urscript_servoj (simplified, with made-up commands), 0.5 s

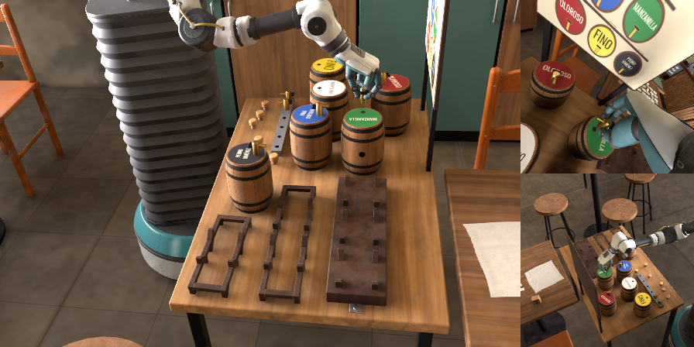R joints 27 42 72 35 -66 4, 528 -568 205, 0 -1 -100, 96 -28 0, 8, tips 15 35 124, 25 59 126, 6 57 125, -10 43 56, -22 42 51. Torso joints 427. Base. Camera 235 -1785 918, 1 80 -60, 99 -8 -10
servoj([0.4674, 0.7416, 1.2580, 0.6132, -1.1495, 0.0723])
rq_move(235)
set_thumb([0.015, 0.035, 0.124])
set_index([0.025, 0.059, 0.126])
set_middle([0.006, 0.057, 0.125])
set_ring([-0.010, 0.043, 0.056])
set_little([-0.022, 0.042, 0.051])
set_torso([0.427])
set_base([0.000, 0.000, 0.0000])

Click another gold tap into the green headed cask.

servoj([0.4557, 0.7355, 1.2250, 0.6342, -1.1079, 0.0471])
rq_move(255)
set_thumb([0.018, 0.053, 0.118])
set_index([0.022, 0.046, 0.121])
set_middle([0.006, 0.052, 0.123])
set_little([-0.021, 0.042, 0.051])
set_base([0.000, 0.000, 0.0001])
